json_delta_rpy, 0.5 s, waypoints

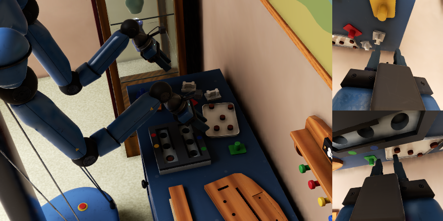R 625 -93 73, 62 -4 -78, 6 100 0, 31. L 567 264 106, 57 -10 -82, 17 98 0, 37. Base. Camera 336 -1272 1198, 10 75 -65, 98 -20 -8

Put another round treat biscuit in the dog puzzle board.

{"right": {"position": {"x": 51.2, "y": 30.4, "z": -14.3}, "rotation": {"roll": 0.2, "pitch": -0.5, "yaw": 1.7}}, "left": {"position": {"x": 0.2, "y": 0.1, "z": -0.3}, "rotation": {"roll": -0.1, "pitch": 0.0, "yaw": 0.0}}}
